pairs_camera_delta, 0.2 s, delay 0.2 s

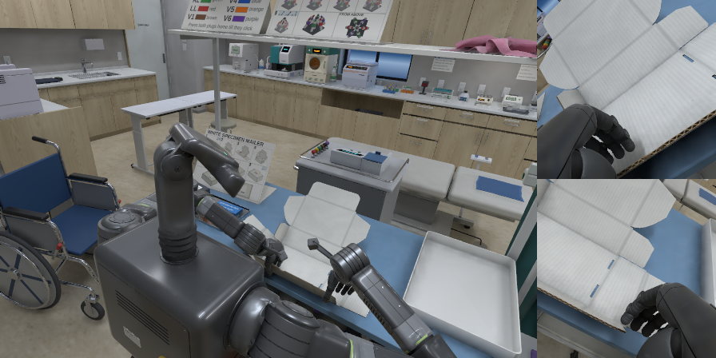R 181 328 901, -28 85 45, 56 -24 80, 50, tips 15 14 124, 21 78 125, 4 80 125, -13 80 122, -28 82 110. L 18 301 1062, 1 86 51, -56 42 -71, 30, tips 15 -25 124, 21 -70 125, 4 -70 125, -12 -69 122, -27 -70 109. Base. Camera 788, 4 -89 -45

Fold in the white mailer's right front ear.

R: position x=+0 y=+0 z=+0 grip=+1 thumb thumb_x=+0 thumb_y=+0 thumb_z=+0 index index_x=+0 index_y=+0 index_z=+0 middle middle_x=+0 middle_y=-1 middle_z=+0 ring ring_x=+0 ring_y=+0 ring_z=+0 little little_x=+0 little_y=-1 little_z=+0 | L: position x=+7 y=+19 z=+23 rotation rx=-8.2 ry=+1.5 rz=+6.9 grip=-19 thumb thumb_x=+1 thumb_y=-18 thumb_z=-5 index index_x=+0 index_y=+9 index_z=-1 middle middle_x=+0 middle_y=+5 middle_z=-1 ring ring_x=+0 ring_y=+4 ring_z=+0 little little_x=+0 little_y=+3 little_z=+0 | base forward=+0 left=+0 turn_left=+0.0
